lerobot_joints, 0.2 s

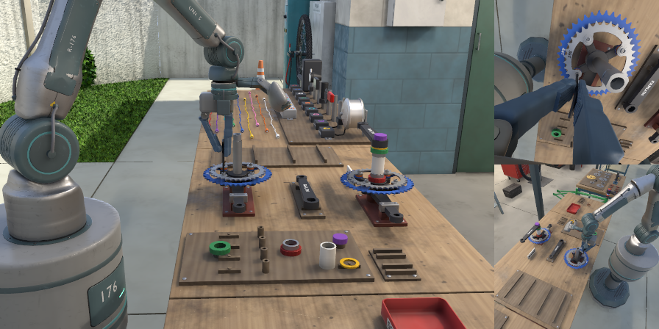R joints -55 17 115 -3 51 131, 299 365 130, 1 -7 -100, 96 28 -1, 4. Torso joints 159. Base. Camera 680 -838 513, -24 92 -32, 97 26 0
{"j1.pos": -55.1, "j2.pos": 17.3, "j3.pos": 114.8, "j4.pos": -3.4, "j5.pos": 50.6, "j6.pos": 130.8, "grip.pos": 4, "t1.pos": 158.6, "forward.pos": 0.0, "left.pos": 0.0, "turn_left.pos": 0.0}

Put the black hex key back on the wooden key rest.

{"j1.pos": -55.0, "j2.pos": 17.0, "j3.pos": 115.1, "j4.pos": -3.2, "j5.pos": 50.2, "j6.pos": 129.1, "grip.pos": 0, "t1.pos": 158.6, "forward.pos": 0.0, "left.pos": 0.0, "turn_left.pos": 0.0}
